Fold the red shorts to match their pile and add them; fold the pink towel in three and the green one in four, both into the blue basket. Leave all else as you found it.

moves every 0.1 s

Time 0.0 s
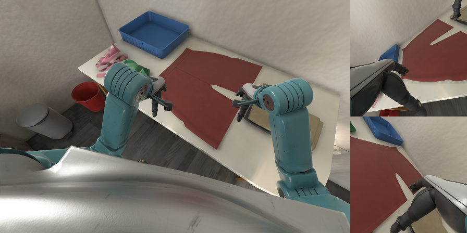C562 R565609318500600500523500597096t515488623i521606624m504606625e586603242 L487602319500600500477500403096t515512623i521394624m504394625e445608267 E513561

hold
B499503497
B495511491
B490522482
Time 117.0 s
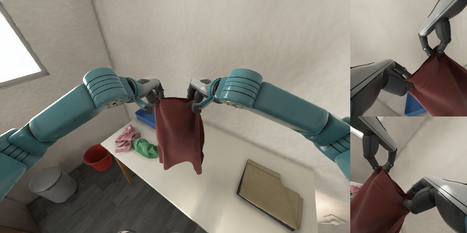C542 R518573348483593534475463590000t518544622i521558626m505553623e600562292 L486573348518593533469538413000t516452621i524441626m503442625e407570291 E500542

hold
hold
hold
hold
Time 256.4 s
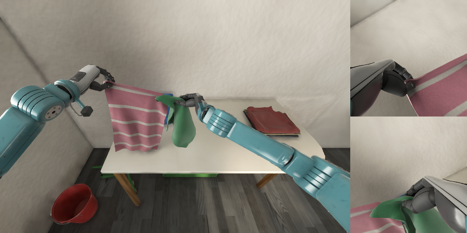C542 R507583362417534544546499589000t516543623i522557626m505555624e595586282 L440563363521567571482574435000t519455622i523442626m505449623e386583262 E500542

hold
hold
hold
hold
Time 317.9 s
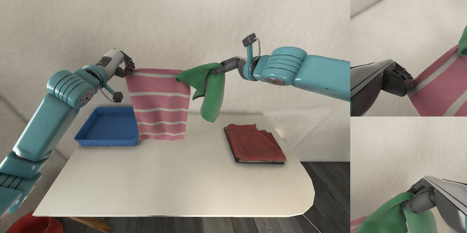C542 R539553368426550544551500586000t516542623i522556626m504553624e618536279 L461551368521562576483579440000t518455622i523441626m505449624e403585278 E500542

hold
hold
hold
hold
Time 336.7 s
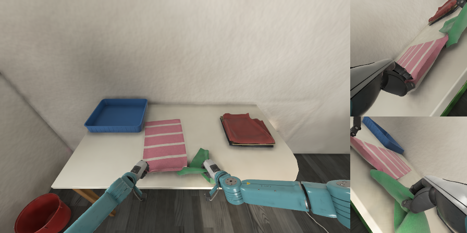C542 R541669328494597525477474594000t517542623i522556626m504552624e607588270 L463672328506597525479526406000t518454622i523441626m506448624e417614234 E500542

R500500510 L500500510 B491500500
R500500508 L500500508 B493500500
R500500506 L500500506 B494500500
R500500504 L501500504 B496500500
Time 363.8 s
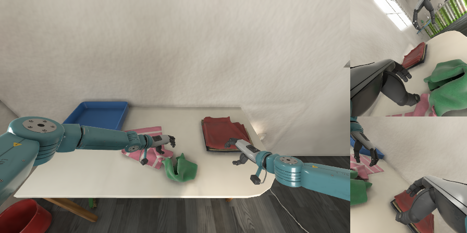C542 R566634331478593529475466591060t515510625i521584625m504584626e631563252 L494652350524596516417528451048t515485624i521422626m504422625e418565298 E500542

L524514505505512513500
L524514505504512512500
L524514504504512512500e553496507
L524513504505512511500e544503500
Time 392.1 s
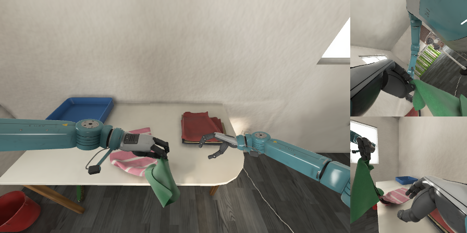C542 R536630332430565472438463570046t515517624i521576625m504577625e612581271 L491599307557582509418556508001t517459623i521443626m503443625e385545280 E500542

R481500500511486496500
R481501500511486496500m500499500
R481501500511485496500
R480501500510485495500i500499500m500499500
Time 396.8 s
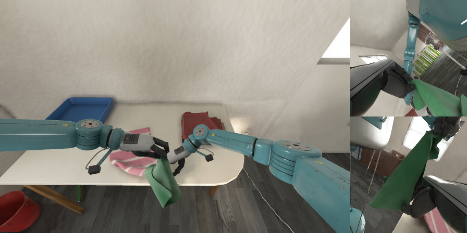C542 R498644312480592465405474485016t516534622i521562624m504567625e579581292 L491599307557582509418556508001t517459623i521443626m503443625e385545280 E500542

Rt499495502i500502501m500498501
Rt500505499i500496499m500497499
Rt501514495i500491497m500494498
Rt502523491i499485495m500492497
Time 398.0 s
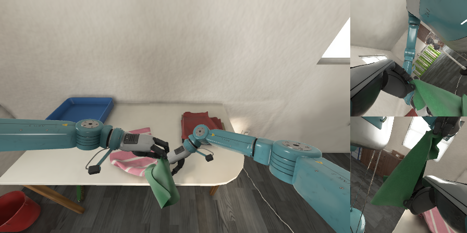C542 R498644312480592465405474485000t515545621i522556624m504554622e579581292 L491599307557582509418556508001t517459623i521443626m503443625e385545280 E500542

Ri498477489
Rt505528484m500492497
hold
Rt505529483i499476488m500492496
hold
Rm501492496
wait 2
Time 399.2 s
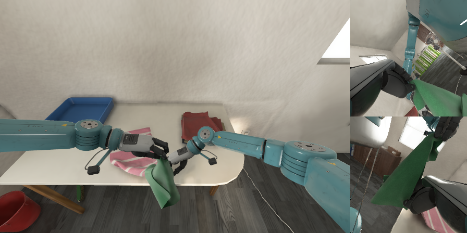C542 R501642312477593472404475493000t515545621i521555625m504554623e585580290 L490599307557582509418556508001t517459623i521443626m503443625e385545279 E500542

R515492496506515501500 L498499499
R514492496506515501500 L497500499
R513492497506514501500 L497500499
R513493496506514501500 L498500499
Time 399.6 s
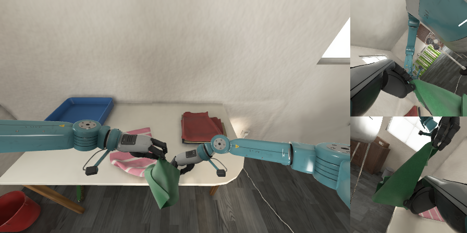C542 R507639311472595486404473512000t515545621i521555625m504554623e600575286 L489599307557582509418556508001t517459623i521443626m503443625e384545278 E500542

R514493496506514501500 L498500499
R512493497506513501500m501491496 L498500499
R511494497505512501500i498476488e516486494 L498500499
R505494495503509502500e514505485 L498500499
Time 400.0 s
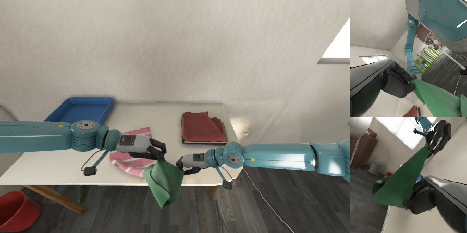C542 R511636310469595499408470527000t515545621i521555625m505553623e609568283 L489599306557582509418556508001t517459623i521443626m503443625e384544278 E500542

R502494494503508502500e513532469 L498500499
R506496497503508500500t506530483i498476488e511545458
R510498500503508499500e507542457 L499500499
R510497500504509500500e502538457 L499499499
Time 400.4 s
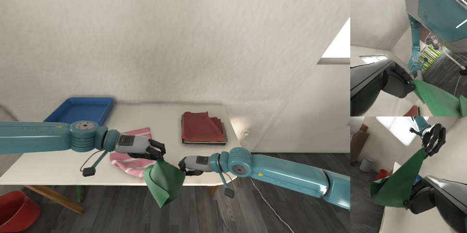C542 R514634309469595507412468535000t515545622i521555625m505554623e613583268 L488599306557582509418556508001t517459623i521443626m503443625e383545277 E500542

R510495499505511501500i498475487e497541450 L498500499
R511495498505512500500m500490495e493538450 L498500499
R509498499504508500500e494522468
Rt506531482
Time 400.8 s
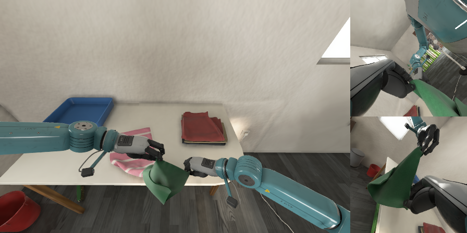C542 R518633309470594516417466545000t514545622i521555625m504554624e611596251 L487599306557582509418556508001t517459623i521443626m503443625e383544277 E500542

hold
hold
hold
hold
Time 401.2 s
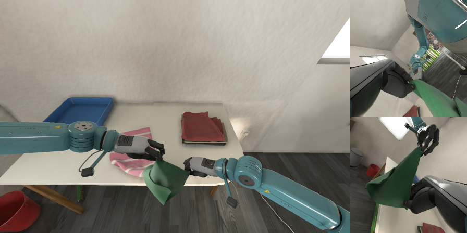C542 R517633309470594516417465545000t514545622i521555625m504554624e611596250 L487599306557582509418556508001t517459623i521443626m503443625e383544277 E500542

hold
hold
hold
L499500501
R499500502 L499500503 B498500500
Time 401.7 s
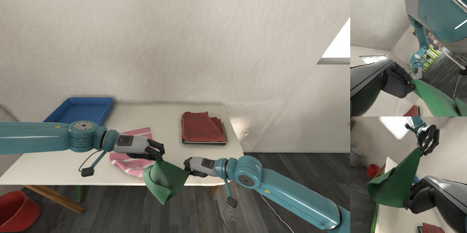C542 R517633309469594516417465545000t514545622i521555625m504554624e611596250 L487599306557582509418556508001t517459623i521443626m503443625e383544277 E500542

R499500505 L499500505 B495499500
R498499506 L499499506 B493498500
R498499508 L498499507 B492498500
R498500510 L498499510 B490498499
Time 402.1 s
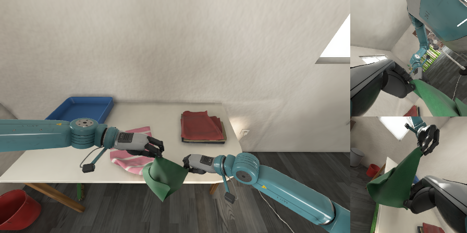C542 R517633312470594516417465545000t514545622i521555625m504554624e609597253 L486599309557582509418556508001t517459623i521443626m503443625e383544278 E500542

R497500512 L497500512 B489498499
R497500513 L497500512 B488498499
R497500514 L497500514 B487497500
R497500515 L497500515 B485497500
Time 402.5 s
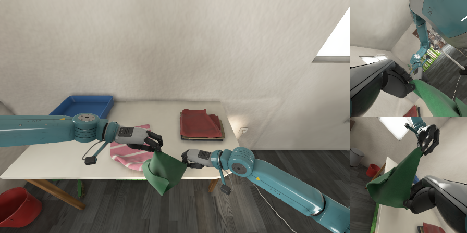C542 R515633318469594516417465545000t514545622i521555625m504554624e607597256 L485599315557582509418556508001t517459623i521443626m503443625e385544280 E500542

R497500516 L496500515 B485497499
R496500515e494498513 L496500515 B485497499
R496500516 L496500516500499500500 B485497499
R497500516 L496500516 B485497500
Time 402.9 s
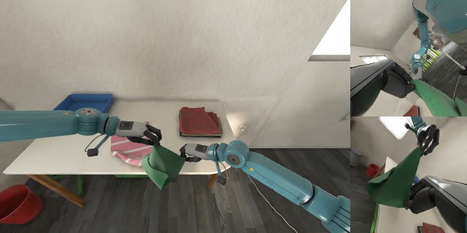C542 R514633324470594516417465545000t514545622i521555625m504554624e604597262 L484599321557582509418556507001t517459623i521443626m503443625e386544282 E500542

R496500515 L496500515 B485497500
R496499514 L497500514 B486497499
R497500513 L497500513 B487497499
R497500513 L497500512 B489497500
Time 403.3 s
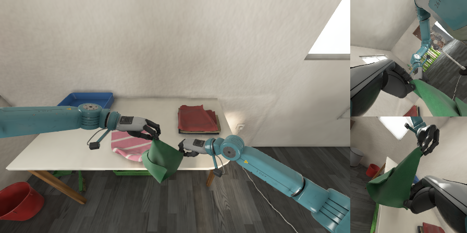C542 R512633330469594516417465544000t514545622i521555625m504554624e601596266 L482599327557582509418556507001t517459623i521443626m503443625e388544284 E500542

R498500511 L498500511 B490498500
R498499509 L498500509 B492498499
R498500507 L498500507 B493499499
R499500505 L499500505 B495499500
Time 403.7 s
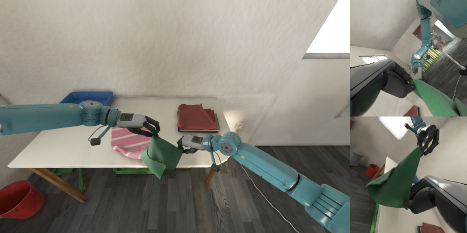C542 R511633334469594516417465545000t514545622i521555625m504554624e599596268 L481599331557582509417556507001t517459623i521443626m503443625e390545285 E500542

L499500503
R500500501
hold
hold
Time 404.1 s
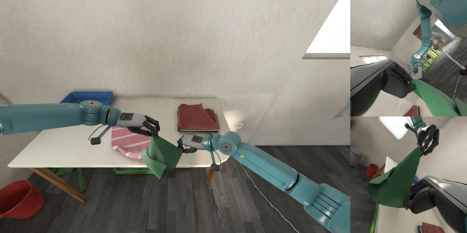C542 R512633334469594516417465545000t514545622i521555625m504554624e598596268 L481599331557582509418556507001t517459623i521443626m503443625e390545284 E500542

hold
hold
hold
hold
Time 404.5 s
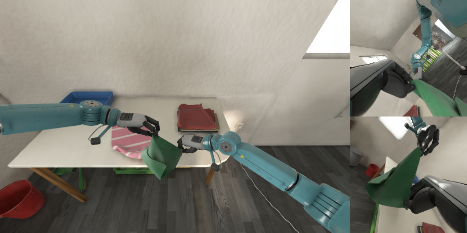C542 R511633334469594516417465545000t514545622i521555625m504554624e598596268 L481599331557582509418556507001t517459623i521443626m503443625e390545285 E500542

hold
hold
hold
hold
R503498499503499505500
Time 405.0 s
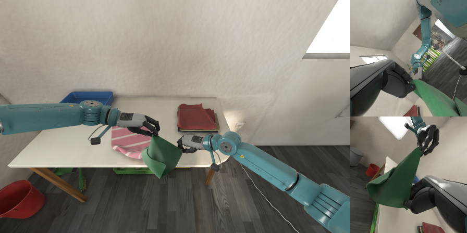C542 R511633334469594516417465545000t514545622i521555625m504554624e599596268 L481599331557582509418556507001t517459623i521443626m503443625e390545285 E500542

R506495498505499510500 L499500499
R507493497506499513500
R507493497506498513500 L499500499
R507494498506498513500 L498499499
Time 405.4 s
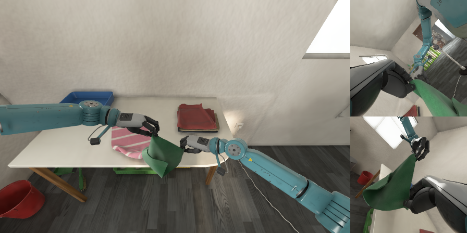C542 R513630333454586523423449539000t514545622i521555625m504554624e603597263 L481599331557582509418556507001t517459623i521443626m503443625e390545284 E500542

R506494499506499513500
R506493498507499513500 L499500499
R506493498507499513500 L499500499
R505492498507499513500 L498500499
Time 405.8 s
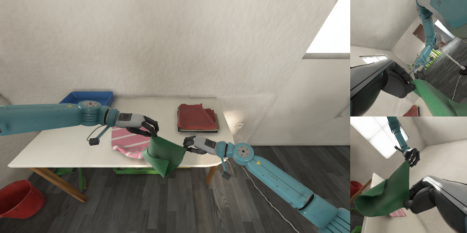C542 R516626333439573529434432532000t514545622i521555625m504554624e601602255 L480599331557582509418556507001t517459623i521443626m503443625e389545284 E500542

R505492498507499512500
R504492497507504510500 L498500499
R504492496506511508500 L498500499
R504491496505514507500 L497500499
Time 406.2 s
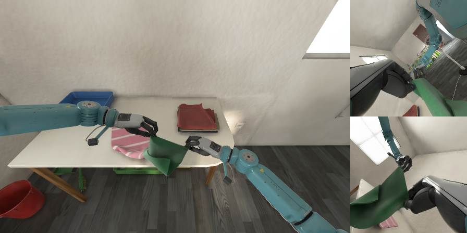C542 R517622332431560540447420529000t514545622i521555625m504554624e596608245 L480599330557582509418556507001t517459623i521443626m503443625e389545283 E500542

R504490496505514507500
R503490497506514507500i498474487 L498500500
R503490497506514506500 L497500500
R502490496506514507500 L497499499
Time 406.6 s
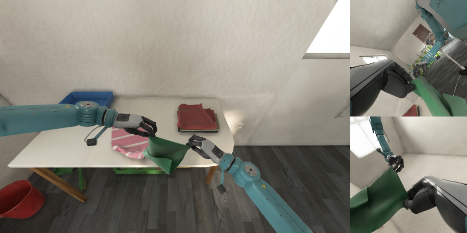C542 R519618331436550558461413532000t514545622i521555625m504554624e590613233 L479599330557582509418556507001t517459623i521443626m503443625e388545283 E500542

R502490496506515507500 L498499499
R501491497505515507500 L498500499
R500492497504514506500 L498500499
R499492498500513501500 L498500499
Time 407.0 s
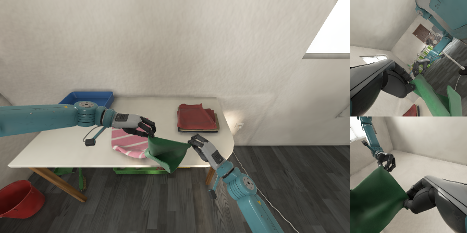C542 R520614330445539574477408532000t514546622i521555625m504554624e574617221 L478599330557582509418556507001t517459623i521443626m503443625e388544282 E500542

R498490498495512497500 L498500499
R498488499492511495500
R499488499492511496500 L499500499
R500490498492511495500 L498500500
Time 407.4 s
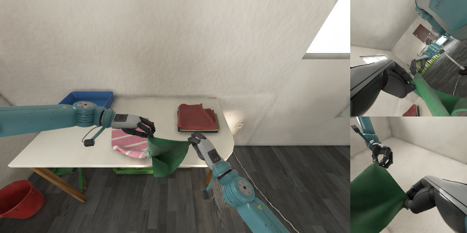C542 R520609330461549578478413544000t514546622i521555625m504554624e588614226 L477599329556582509417556507001t517459623i521443626m503443625e387544282 E500542

R499492498491511495500e526488531
R499492498491511494500e509494525 L498500499
R499492499491512494500e496500519 L498500499
R498492499491511495500e487504516 L498500499
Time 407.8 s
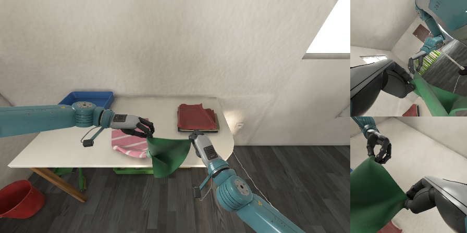C542 R520606329478561576480421558000t514546622i521555626m504554624e594611237 L476599329557582509418556507001t517459623i521443626m503443625e387544281 E500542

R498492499491511495500e481507515 L498500499
R498492499491511494500
R498491499491511494500 L499500499
R499492500491511495500 L499500499
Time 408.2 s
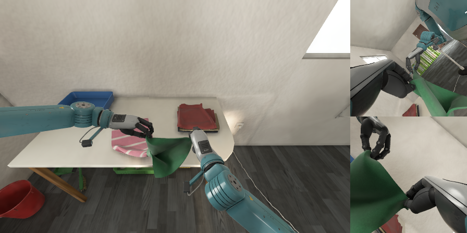C542 R520603329494572569484431570000t514546622i521555626m504554624e584614243 L476599329557582509417556507001t517459623i521443626m503443625e386544281 E500542

R499493500491512495500 L499500499
R498493500491512495500 L499500499
R498493499492510495500e472499519
R499496499495506497500e486497515
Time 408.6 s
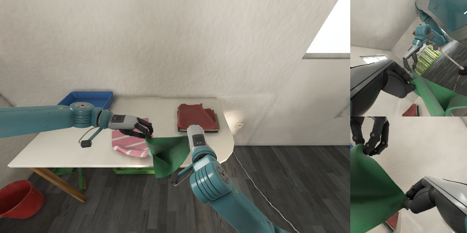C542 R520600328510580560492441580000t514546622i521555626m504554624e571615249 L475599328557582509418556507001t517459623i521443626m503443625e386544280 E500542

L500499500
hold
hold
hold
hold
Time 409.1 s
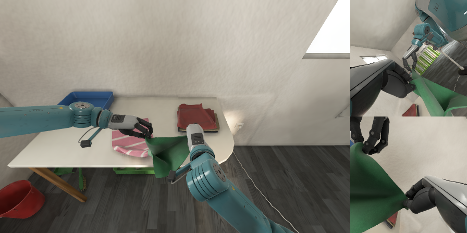C542 R520600328512581558493442581000t514546622i521555626m504554624e570615250 L475599328557582509418556507001t517459623i521443626m503443625e386544280 E500542

L500500500
hold
R500496504e502497508 L500496504
R500489512502498501500e508492519 L500489512500498499500
R500483518504497501500e511490524 L500483519500497498500
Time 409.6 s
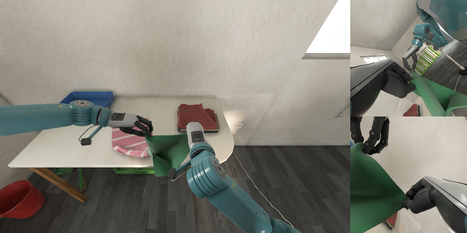C542 R520598330511580559492441581000t514546622i521555625m504554624e572614254 L475597331557582510418557507001t517459623i521443626m503443625e387544281 E500542

R501482520504497502500e508491521 L500482521500497498500
R501482520504496502500 L499482520500498498500
R501482520504496502500 L499482519500498498500
R500481520505496502500 L500481520500497497500
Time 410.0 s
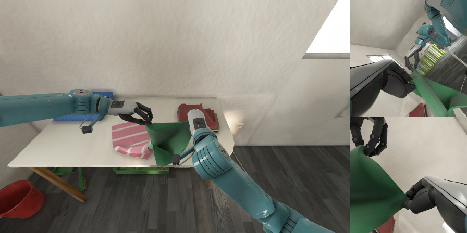C542 R520590339506576564490436576000t514546622i521555626m504554624e574610262 L475589339559580511419559504001t517459623i521443626m503443625e389541283 E500542

R501482520505497502500e499495509 L500481520500497497500
R501482519504497502500e499495509 L500482520500497498500
R500482519504496502500 L500482520500497498500
R500482520505496502500 L500482520500497498500
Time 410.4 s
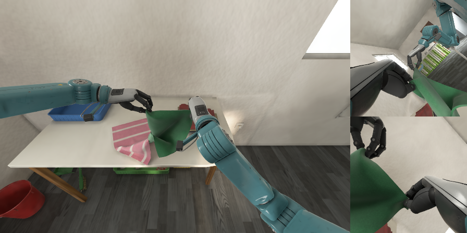C542 R520583348500572569488431572000t514546622i521555626m504554624e574607267 L475581348561578514421562500001t516459623i521443626m503443625e392540286 E500542

R501482520505497502500 L500482520500497498500
R501482520504497502500 L500482520501497498500
R501482519504496501500 L500482520501498498500
R501482519505496502500 L500482520500498498500
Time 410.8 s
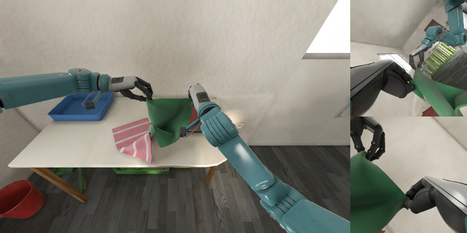C542 R520575356495568573486427567000t514546622i521555626m504554624e575603272 L475574357563576517423564498001t516459623i521443626m503443625e396538289 E500542

R501482520505496502500 L500482520500497498500
R501482520505496502500 L500482520500497498500
R501482519504496502500 L499481520500497497500
R501486515503497502500 L500485515
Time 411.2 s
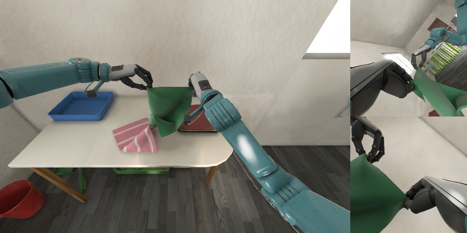C542 R520567365489563577484422561000t514546622i521555625m504554624e577599277 L475566365565574519425566494001t516458623i521443626m503443625e401537293 E500542

R500493508502499501500 L500493507
L500498502500499500500
hold
R500500499
